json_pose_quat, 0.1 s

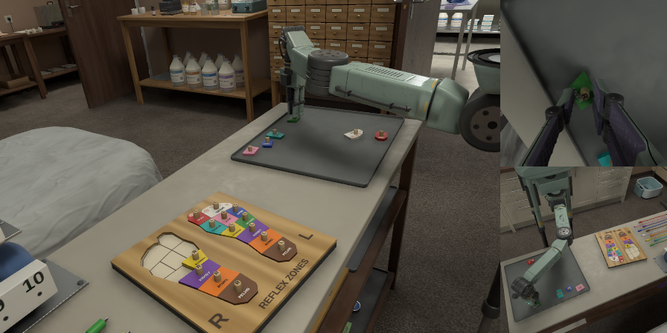R 777 -388 43, 0 0 -100, -91 42 0, 24. Base. Camera 313 778 503, 43 -77 -47, -89 -46 -7
{"arm": {"position": [0.777, -0.388, 0.043], "rotation": [0.001, -0.540, 0.841, 0.001], "gripper": 0.024}, "base": [0.000, 0.000, 0.000]}

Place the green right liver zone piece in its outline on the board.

{"arm": {"position": [0.777, -0.388, 0.036], "gripper": 0.000}}
